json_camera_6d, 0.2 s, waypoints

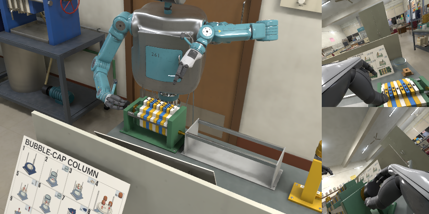R -167 -9 1624, 86 29 -42, -47 12 -87, 45, tips 14 16 124, 22 76 125, 4 76 124. L 67 -117 1456, -43 80 42, 23 -36 91, 42, tips 15 -8 124, 15 -85 126, 6 -43 74. Base. Camera 961, 2 -85 -53
{"right": {"position": [-0.167, -0.009, 1.624], "rotation": [0.199, -0.950, -0.241, -0.470, 0.123, -0.874], "gripper": 0.045, "thumb": [0.014, 0.016, 0.124], "index": [0.022, 0.076, 0.125], "middle": [0.004, 0.076, 0.124]}, "left": {"position": [0.067, -0.117, 1.456], "rotation": [-0.875, -0.484, 0.027, 0.226, -0.358, 0.906], "gripper": 0.042, "thumb": [0.015, -0.008, 0.124], "index": [0.015, -0.085, 0.126], "middle": [0.006, -0.043, 0.074]}, "base": [0.000, 0.000, 0.000]}

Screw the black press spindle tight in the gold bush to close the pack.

{"right": {"position": [-0.169, -0.009, 1.621], "rotation": [-0.018, -0.818, -0.576, -0.513, 0.502, -0.697], "gripper": 0.030, "thumb": [0.017, 0.037, 0.120], "index": [0.020, 0.064, 0.123], "middle": [0.004, 0.070, 0.123]}, "left": {"position": [0.067, -0.117, 1.456], "rotation": [-0.875, -0.484, 0.027, 0.226, -0.358, 0.906], "gripper": 0.042, "thumb": [0.016, -0.007, 0.124], "index": [0.015, -0.085, 0.126], "middle": [0.006, -0.044, 0.073]}, "base": [0.000, 0.000, 0.000]}
